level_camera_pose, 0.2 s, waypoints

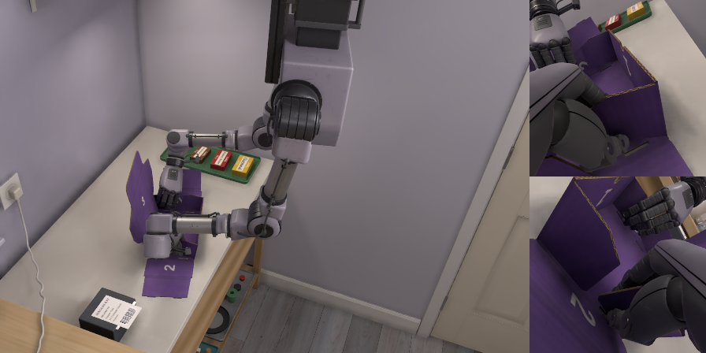R -238 1355 1452, -26 95 -15, 15 -11 -98, 0, tips 14 44 122, 21 55 126, 5 55 125, -11 54 122, -29 54 110. L -174 1356 1233, 17 97 18, -1 18 -98, 0, tips 14 -42 122, 21 -54 125, 5 -57 128, -11 -45 120, -28 -48 109. Base. Camera 1380, 5 64 77, 100 -7 0
R441839613474595485515489402000t500500500i500500500m500500500r500500500l500500500 L457839558517597518499518402000t500500500i500500500m500500500r500500500l500500500 B500500500

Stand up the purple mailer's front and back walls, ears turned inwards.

R441841614475596486513489401000t505529484i498479490m500489496r500494498l500494498 L458840559518597519499520402000t500501500l500499500
